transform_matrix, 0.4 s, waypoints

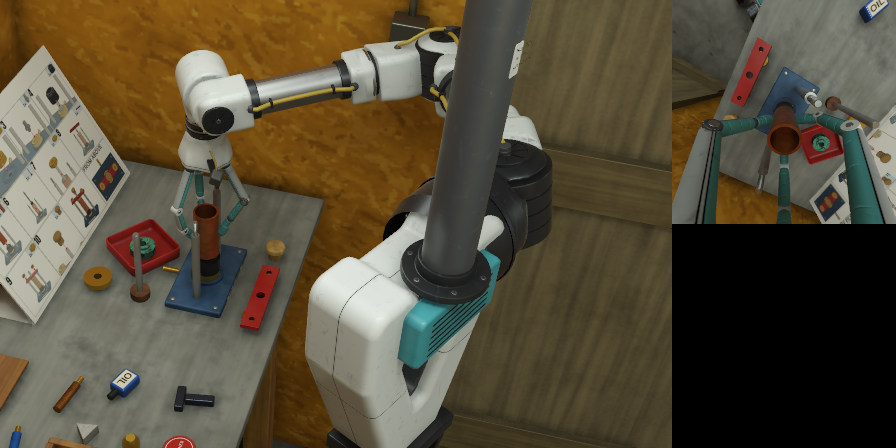R 559 -237 945, 0 0 -100, 88 47 0, 37, tips 0 -25 198, 22 13 199, -20 12 199. Base. Camera -365 636 2078, 45 -60 -66, -76 -65 8
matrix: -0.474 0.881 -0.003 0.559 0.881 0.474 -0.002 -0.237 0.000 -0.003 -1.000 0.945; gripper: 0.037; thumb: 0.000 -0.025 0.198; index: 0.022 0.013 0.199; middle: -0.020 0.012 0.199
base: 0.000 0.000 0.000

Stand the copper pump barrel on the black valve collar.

matrix: -0.474 0.880 -0.002 0.559 0.880 0.474 -0.002 -0.237 -0.001 -0.002 -1.000 0.937; gripper: 0.022; thumb: 0.000 -0.008 0.194; index: -0.003 -0.001 0.190; middle: 0.004 -0.001 0.190
